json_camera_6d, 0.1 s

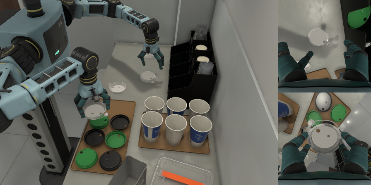R -173 58 886, 1 75 67, -90 30 -33, 81, tips 19 -48 132, 19 49 132, -19 49 131, -19 -49 131. L 72 -165 1296, 7 75 66, 88 26 -39, 112, tips 19 56 131, 19 -92 115, -19 -40 132, -19 63 131. Base. Camera 855, 0 -74 -67
{"right": {"position": [-0.173, 0.058, 0.886], "rotation": [0.443, 0.595, -0.671, -0.896, 0.298, -0.328], "gripper": 0.081, "thumb": [0.019, -0.048, 0.132], "index": [0.019, 0.049, 0.132], "middle": [-0.019, 0.049, 0.131], "ring": [-0.019, -0.049, 0.131]}, "left": {"position": [0.072, -0.165, 1.296], "rotation": [0.465, -0.609, 0.643, 0.883, 0.259, -0.392], "gripper": 0.112, "thumb": [0.019, 0.056, 0.131], "index": [0.019, -0.092, 0.115], "middle": [-0.019, -0.040, 0.132], "ring": [-0.019, 0.063, 0.131]}, "base": [0.000, 0.000, 0.000]}

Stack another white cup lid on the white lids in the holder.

{"right": {"position": [-0.173, 0.058, 0.886], "rotation": [0.443, 0.593, -0.672, -0.896, 0.298, -0.328], "gripper": 0.066, "thumb": [0.018, -0.042, 0.132], "index": [0.018, 0.040, 0.132], "middle": [-0.020, 0.038, 0.132], "ring": [-0.020, -0.039, 0.132]}, "left": {"position": [0.057, -0.165, 1.328], "rotation": [0.533, -0.562, 0.632, 0.846, 0.354, -0.399], "gripper": 0.112, "thumb": [0.019, 0.056, 0.131], "index": [0.019, -0.091, 0.115], "middle": [-0.019, -0.040, 0.132], "ring": [-0.019, 0.064, 0.131]}, "base": [0.000, 0.000, 0.000]}
